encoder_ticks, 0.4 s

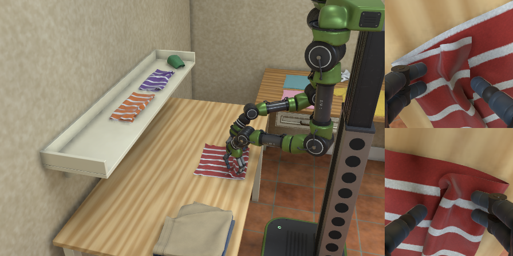R joints -17 -10 91 8 -44 167, 432 -104 30, -3 -1 -100, -90 -44 3, 50, tips 0 -34 145, 12 33 147, -12 33 146. L joints -20 -11 92 6 -43 170, 419 88 30, -2 2 -100, 89 -46 -3, 50, tips 0 34 145, 12 -33 147, -12 -33 146. Torso joints 778. Base. Camera 192 1601 1182, 24 -82 -51, -96 -27 -2
1855,1938,3085,2137,1551,3951,50,0,-34,145,12,33,147,-12,33,146,1816,1925,3097,2115,1555,3982,50,0,34,145,12,-33,147,-12,-33,146,778,0,0,2048

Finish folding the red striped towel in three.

1856,1940,3065,2140,1570,3947,51,0,-34,145,12,34,147,-12,33,146,1815,1926,3078,2117,1574,3980,50,0,34,145,12,-33,147,-12,-33,146,778,0,0,2048
